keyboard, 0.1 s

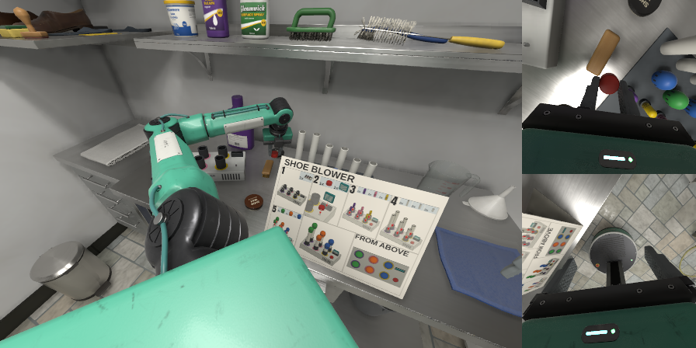R 420 303 67, 0 100 0, 42 0 -91, 110. L 59 444 666, -3 97 26, 99 0 13, 31. Base. Head 65 40. Camera 591, 0 65 76, 100 0 0

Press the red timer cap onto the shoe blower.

L> a24 f2 w2 e1 x30
